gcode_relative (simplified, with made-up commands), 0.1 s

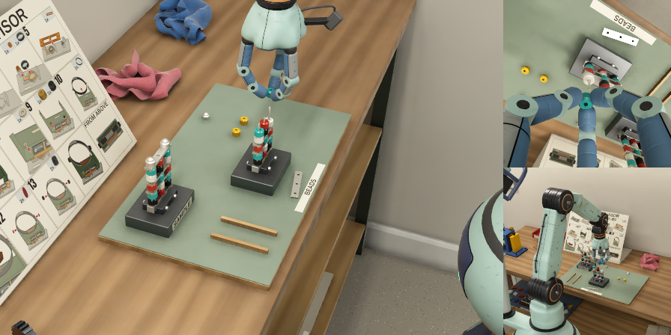R 416 -22 162, 0 0 -100, 3 100 0, 9, tips 0 -14 146, 11 6 146, -11 6 146. Base. Camera 112 955 815, 25 -74 -62, -94 -35 4

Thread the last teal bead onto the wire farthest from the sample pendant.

G91 G1 X-0.5 Y0.1 Z-0.3 A0.0 B0.0 C0.0 S0.0
